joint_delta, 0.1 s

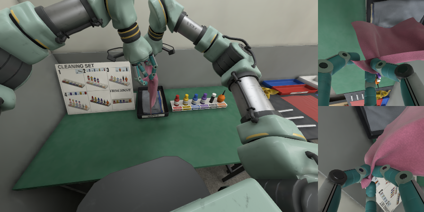R joints 103 27 -72 80 -138 109 75, 657 -135 296, 51 15 -85, -48 86 -14, 14, tips 0 -8 146, 6 6 146, -25 14 146. L joints 112 5 -79 78 -108 107 63, 498 -100 295, 13 -29 -95, 94 34 2, 15, tips 0 8 147, 25 -14 147, -8 -6 146. Torso joints 265. Base. Head -17 43. Camera 106 -26 506, 70 -22 -69, -30 -96 0

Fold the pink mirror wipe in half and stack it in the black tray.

R490481506453491463487486t500504498i498496498m500500500 L496495490452499490459485t500497499i500499500m504504498 B500500500 E500500
